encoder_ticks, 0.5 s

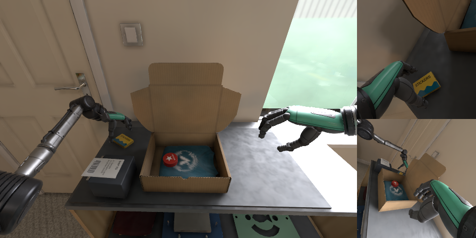R joints 68 87 -57 116 129 -42 -45, 476 -222 1030, 22 36 -91, 50 76 42, 40, tips 15 19 124, 21 74 126, 4 74 125, -13 75 122, -28 77 109. L joints 65 28 -24 47 57 -68 -38, 694 310 855, 1 1 -100, -84 54 0, 90, tips 15 6 124, 21 -96 127, 4 -100 126, -13 -101 122, -28 -100 104. Torso joints 231. Base. Camera 155 6 1301, 83 6 -55, 6 -100 -1
2821,3039,1403,3372,3517,1572,1541,40,15,19,124,21,74,126,4,74,125,-13,75,122,-28,77,109,2783,2361,1770,2586,2697,1272,1613,90,15,6,124,21,-96,127,4,-100,126,-13,-101,122,-28,-100,104,231,0,0,2048

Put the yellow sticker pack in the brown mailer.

2821,3039,1403,3373,3517,1572,1541,40,15,19,124,21,74,126,4,74,125,-13,74,122,-28,77,109,2751,2351,1773,2574,2697,1311,1595,74,15,-5,125,21,-98,126,4,-91,126,-13,-91,122,-28,-93,108,231,0,0,2048
